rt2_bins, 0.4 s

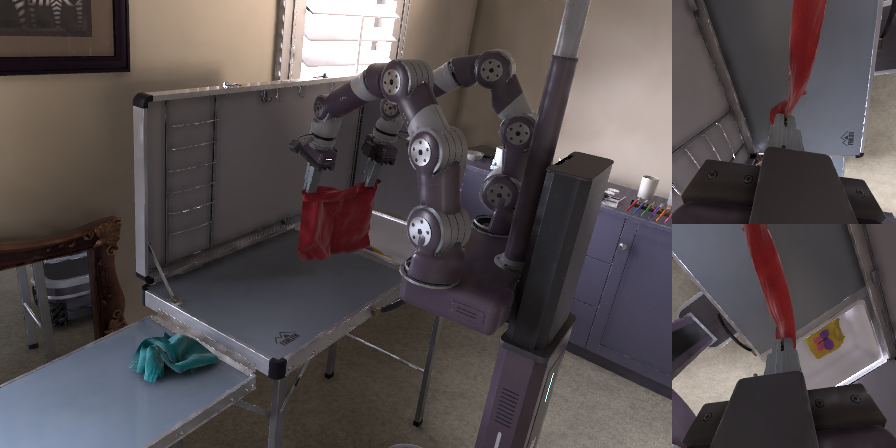R 417 -118 1075, 19 4 -98, 91 -38 16, 2. L 489 58 1076, 19 -5 -98, -91 35 -20, 2. Base. Camera -379 1268 1580, 50 -78 -37, -81 -57 11

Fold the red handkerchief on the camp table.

0 139 117 129 120 130 166 250 110 124 129 120 133 166 243 128 128 128
